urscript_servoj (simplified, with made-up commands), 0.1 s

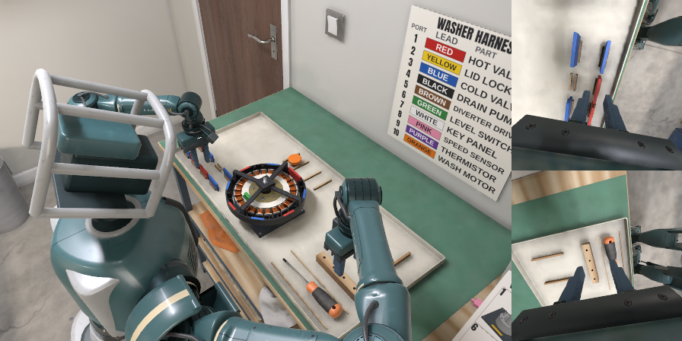R joints 128 53 -116 112 -67 86 -37, 407 -233 156, 0 1 -100, -100 -1 0, 46. L joints 129 83 -127 123 -86 89 -53, 345 365 67, 0 0 -100, -100 1 0, 26. Torso joints 335. Base. Camera 19 -561 878, 36 65 -67, 83 -55 -7
right: servoj([2.2330, 0.9213, -2.0325, 1.9598, -1.1752, 1.5050, -0.6492])
right: rq_move(149)
left: servoj([2.2432, 1.4572, -2.2197, 2.1460, -1.4962, 1.5494, -0.9203])
left: rq_move(195)
set_torso([0.335])
set_base([0.000, 0.000, 0.0000])

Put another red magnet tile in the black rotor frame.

left: servoj([2.2350, 1.4555, -2.2226, 2.1488, -1.5035, 1.5399, -0.9153])
set_base([0.000, 0.000, -0.0002])
